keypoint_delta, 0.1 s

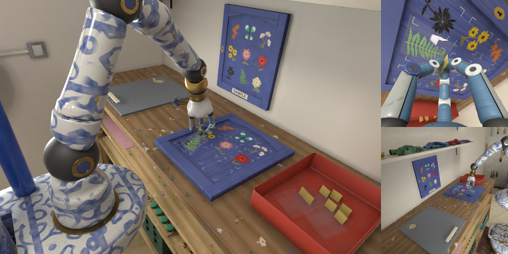R 62 497 767, 16 98 14, 79 -21 57, 0, tips 0 -9 147, 6 4 146, -7 4 146. Base. Camera 593, 2 53 85, 100 -3 0

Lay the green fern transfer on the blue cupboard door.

R505504498501501501501501501t500506498i494496496m506496496
